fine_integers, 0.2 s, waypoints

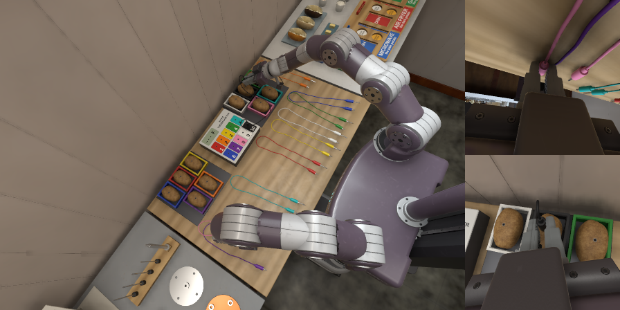R 695 -262 102, 74 22 -64, 31 -95 2, 12. L 274 286 19, -55 -31 -77, 49 -87 0, 12. Base. Camera 247 344 1017, 30 -26 -92, -83 -54 -12
69534,-26174,10160,-27105,-4435,-12814,1155,27387,28649,1921,27184,7114,-9730,1154,0,0,0

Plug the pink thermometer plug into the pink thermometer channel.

69486,-26138,9197,-27108,-4433,-12802,0,27269,28657,1677,27272,7148,-9647,0,64,32,-6
